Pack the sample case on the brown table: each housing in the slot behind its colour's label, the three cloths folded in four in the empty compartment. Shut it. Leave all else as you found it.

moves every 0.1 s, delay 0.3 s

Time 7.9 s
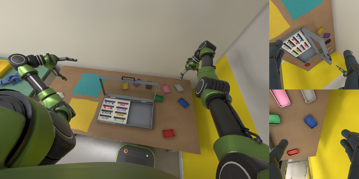C558 R603664380520596481598479500116t500433646i512566647m488566647e578598310 L382637375550584522553451569126t500575645i512426647m488426647e400630293

R513489473503537509500
R509488474503533510500
R505488476502528510500
R503489480502522509500
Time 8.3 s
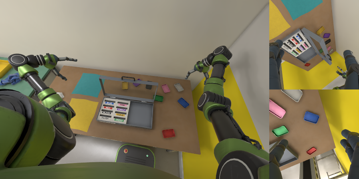C558 R611662372503598479586487450116t500433646i512566647m488566647e585612299 L382637375550584522553451569126t500575645i512426647m488426647e400630293

R501490484501517507500
R500493488501512505500
R500496493500507503500
R500498496
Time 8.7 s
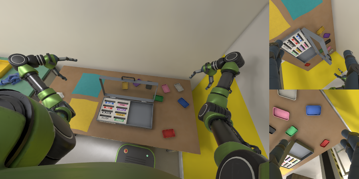C558 R612658365485598484566497425116t500433646i512566647m488566647e587622289 L382637376550584522553451569126t500575645i512426647m488426647e400630293

hold
hold
hold
hold
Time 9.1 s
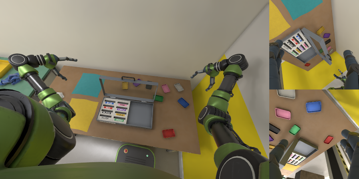C558 R612656363481597485559500419116t500433646i512566647m488566647e587624286 L382637376550584522553451569126t500575645i512426647m488426647e400630293

hold
R501499497
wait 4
R501501499 L500501498
R500506499e501505502 L500506498e500506501
R500512499e501512502 L500512498e500513502
R500519498e501519502 L501518499e500520502
